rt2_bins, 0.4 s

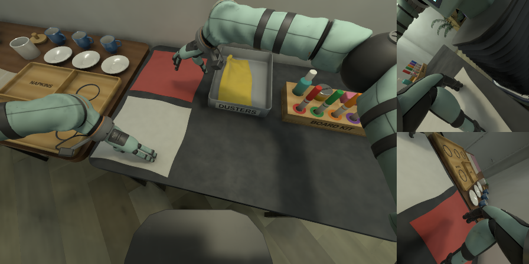R 625 27 95, 24 -6 -97, 23 97 0, 81, tips 12 -11 103, 18 89 104, 3 90 105. L 352 185 11, 3 -3 -100, 26 97 -2, 81, tips 12 10 103, 18 -89 104, 4 -90 105. Base. Head 0 49. Camera 181 1 468, 48 0 -88, 0 -100 0

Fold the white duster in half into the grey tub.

0 96 176 111 134 145 126 0 128 128 128 128 128 128 128 128 128 128 128 128 128 128 128 0 129 129 128 128 128 128 128 128 128 128 128 128 128 128
